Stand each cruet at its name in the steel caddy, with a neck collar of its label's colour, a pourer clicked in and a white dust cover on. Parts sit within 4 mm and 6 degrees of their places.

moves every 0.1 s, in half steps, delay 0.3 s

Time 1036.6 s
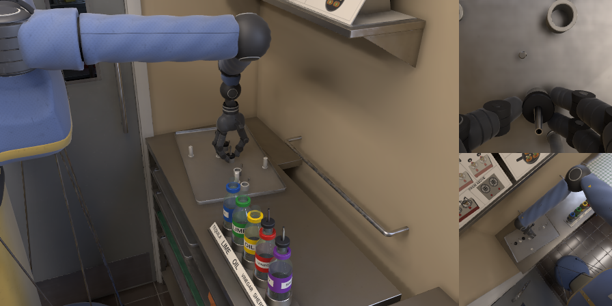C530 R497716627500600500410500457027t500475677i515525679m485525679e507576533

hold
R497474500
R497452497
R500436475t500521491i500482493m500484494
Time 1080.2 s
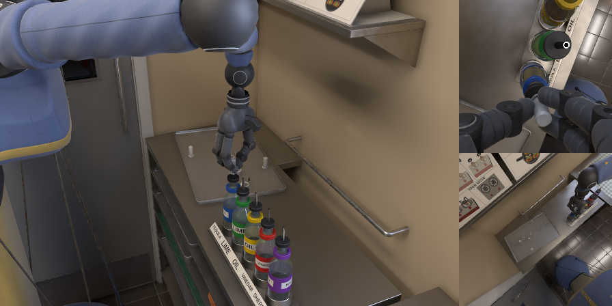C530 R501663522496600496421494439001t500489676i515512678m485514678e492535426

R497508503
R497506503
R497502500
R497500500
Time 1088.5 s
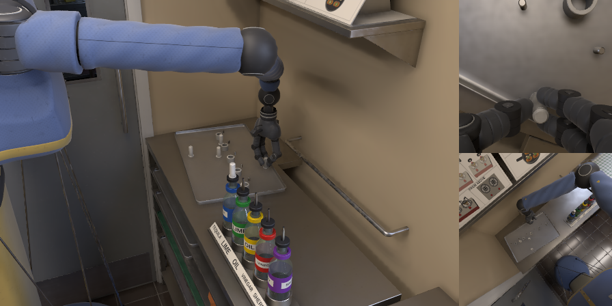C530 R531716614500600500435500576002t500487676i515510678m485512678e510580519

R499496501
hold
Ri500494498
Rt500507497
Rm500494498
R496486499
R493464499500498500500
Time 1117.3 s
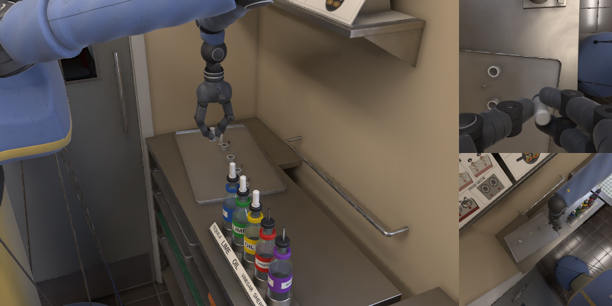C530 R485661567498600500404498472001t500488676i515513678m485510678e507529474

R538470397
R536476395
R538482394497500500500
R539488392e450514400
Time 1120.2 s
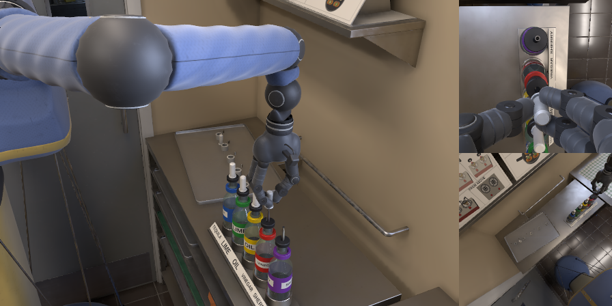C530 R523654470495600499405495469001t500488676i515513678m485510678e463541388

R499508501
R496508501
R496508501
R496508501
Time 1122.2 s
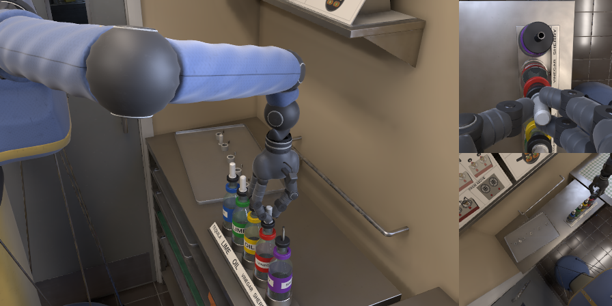C530 R523666470495600499405495469001t500489676i515513678m485510678e465545389

R497498500t500499499i500501499m500502499e500496500
Rt500491500i500507500m500509500
Rt500489500i500509500m500511500
Rt500490501i500509501m500511501
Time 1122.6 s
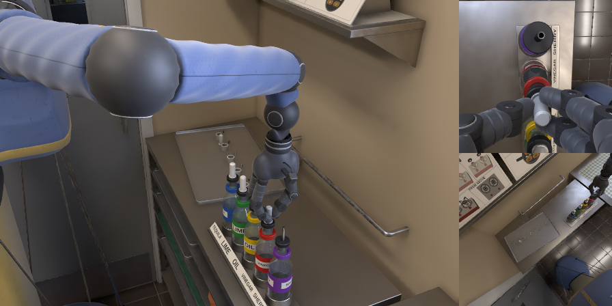C530 R523666470495600499405495469001t500489676i515513678m485510678e465545389

Ri500504500m500505500
Rt500498500i500501500
hold
R497492503
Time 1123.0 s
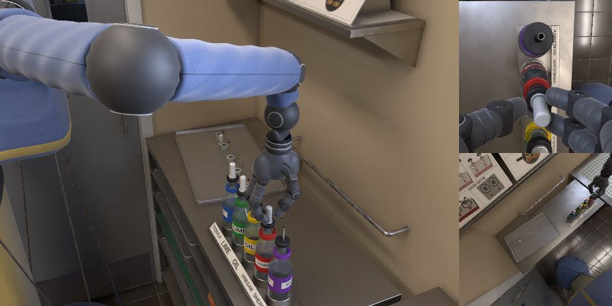C530 R523666470495600499405495469020t500478676i515521678m485521678e465544389

R497472503
R496450507
R492434525500502500500
R488432550500506500500
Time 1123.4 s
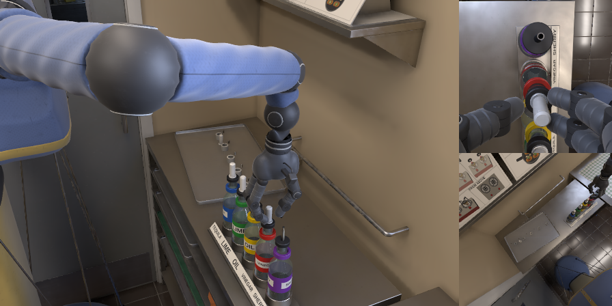C530 R523666470495600499405495469023t500476676i515522678m485522678e465544389

R483444582500508500500e533462541
R481464605499508501500e550456561
R479478615497508500500e558462572
R478484616500510500500e557470573
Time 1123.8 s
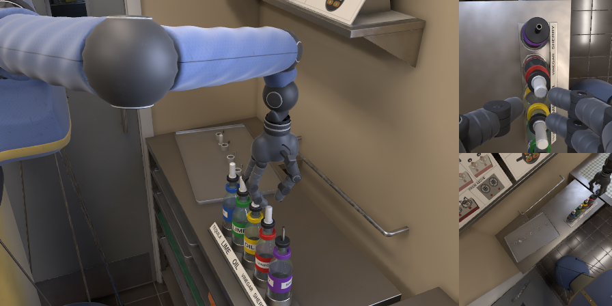C530 R522654475496600500404496471024t500476676i515522678m485522678e465541390

R477494615501510499500e556478575
R475504613501510499500e556486578
R475514613501510499500e557494585
R478520613501508499500e556496589
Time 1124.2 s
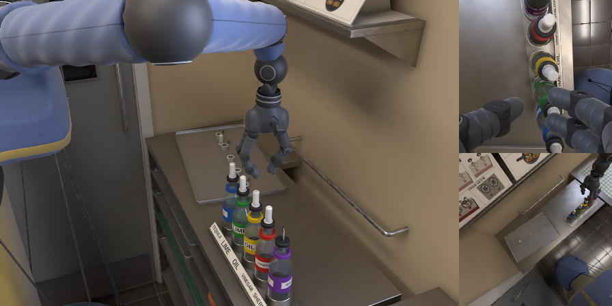C530 R518649498496600498403496477024t500476676i515522678m485522678e477532406

R478526613503508500500e553502589
R478530613503510500500
R476536609501510499500
R479538606501510499500e546522596
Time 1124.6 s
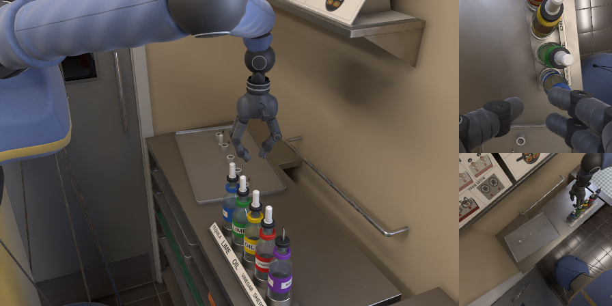C530 R513652521497600498401497484024t500476676i515522678m485522678e489528425

R479538606501510499500e541522597
R478538608501508499500e537524599
R478538608501508499500e534532599
R478538608501510499500e530534600
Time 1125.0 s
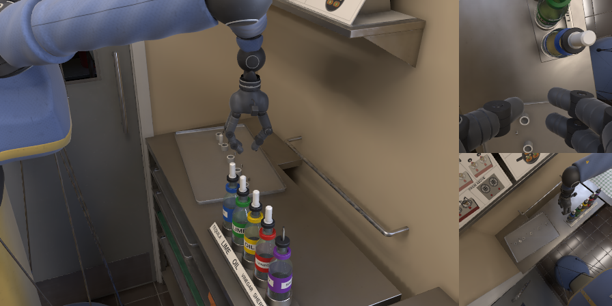C530 R509660544497600498400497491024t500476676i515522678m485522678e500530447

R478538608503510497500e525534600
R478540608503510497500e519532603
R479540606501508499500
R479538609501508499500
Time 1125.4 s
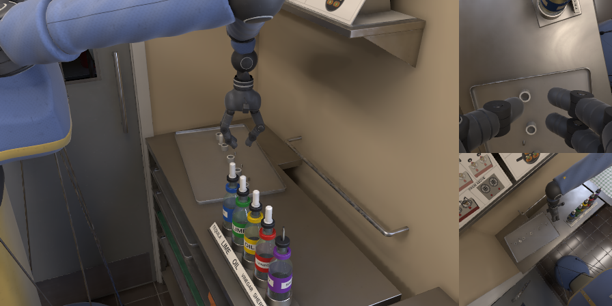C530 R505668567497600498400497498024t500476676i515522678m485522678e508535470

R478538608501510499500
R478538608503510497500e502542600
R479538606503510497500e496542603
R478540608500508497500e492540605
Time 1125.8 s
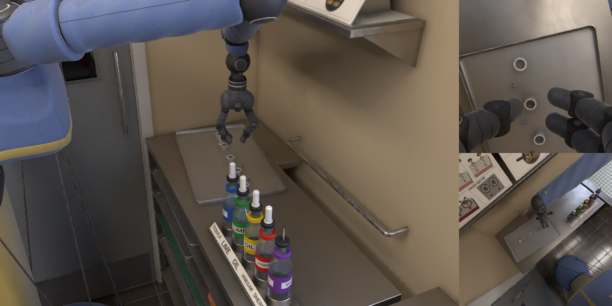C530 R501677589498600499400498504024t500476676i515522678m485522678e511542494

R479538606500508497500e486542605
R478538608503510497500e482544600
R479538606503510497500
R478540608501510499500
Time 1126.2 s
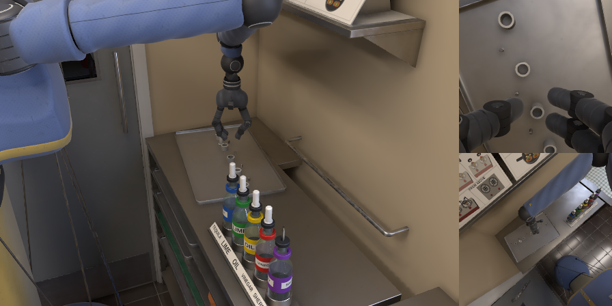C530 R497686611498600499401498511024t500476676i515522678m485522678e510550516

R479538606501508499500
R479538606501508496500
R481536599501508496500
R482530586503508497500e464534582
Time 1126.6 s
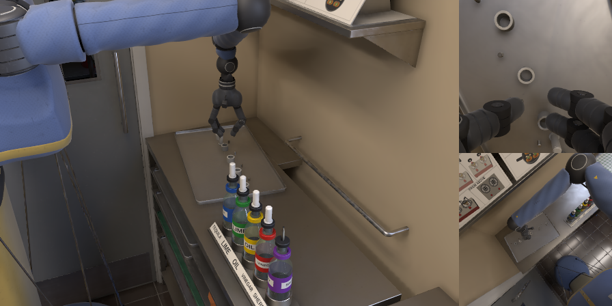C530 R493694634499600499402499518024t500476676i515522678m485522678e506559538

R486524568501506499500
R492516548
R494508525
R497500508
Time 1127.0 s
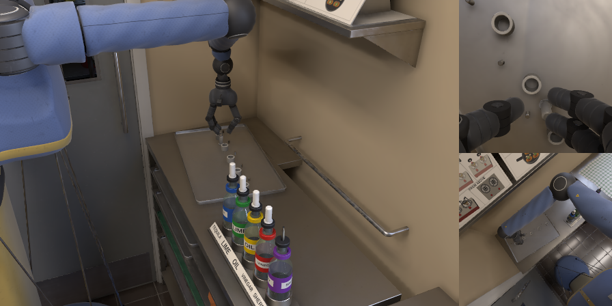C530 R489703655499600499403499524024t500476676i515522678m485522678e498568558

hold
hold
R497498500
hold
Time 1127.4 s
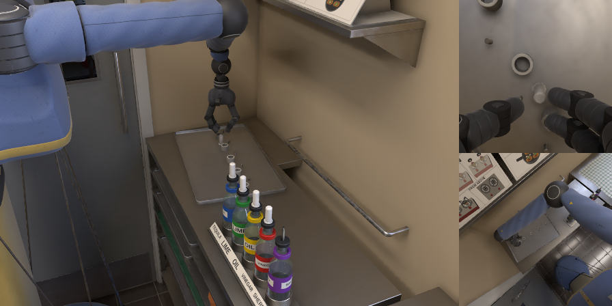C530 R488705662500600499403500525024t500476676i515522678m485522678e494570564

R497508500
R497522500
R497534500
R497538500
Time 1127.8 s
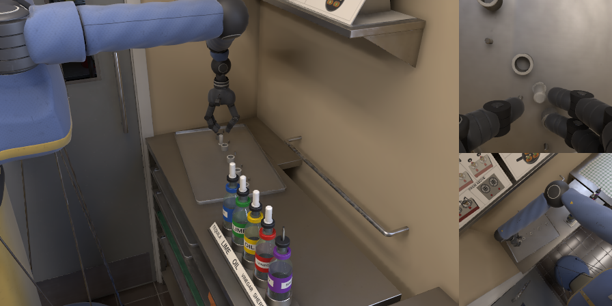C530 R488705662500600500403500525024t500476676i515522678m485522678e494570564

R497536497t500504500i500496500m500496500
R497528497
R499516499t500504500i500496500m500496500
R497506500t500504500i500495500m500496500
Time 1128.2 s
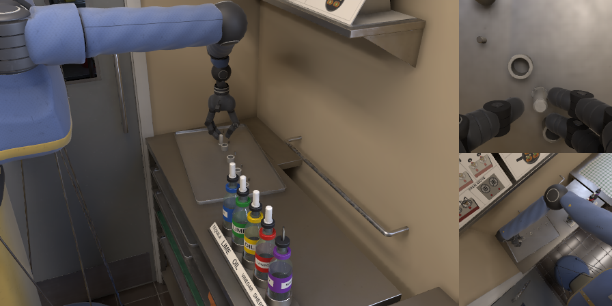C530 R488713661500600500403500525023t500476676i515522678m485522678e494575565

Rt500504500m500496500
Rt500504500i500495500m500496500
Rt500504500i500495500m500496500
Rt500504500i500495500m500496500
